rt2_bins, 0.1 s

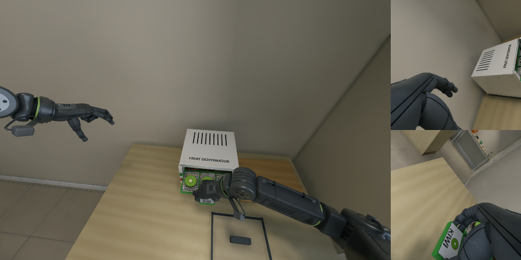R 358 -54 164, 16 -3 -99, 16 99 0, 52, tips 12 6 105, 20 70 105, 6 70 105, -9 36 47, -18 35 43. L 482 297 422, 14 -15 -98, -68 70 -21, 77, tips 13 6 104, 20 -84 105, 5 -84 105, -8 -33 55, -18 -33 50. Base. Camera 137 -2 719, 74 -3 -67, -4 -100 0

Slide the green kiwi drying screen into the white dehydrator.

0 133 127 128 128 128 128 136 128 128 128 128 128 128 128 128 128 128 128 128 128 128 128 128 128 128 128 128 128 12 128 128 128 128 128 128 128 128 128 128 128 128 128 128 128 128 128 128
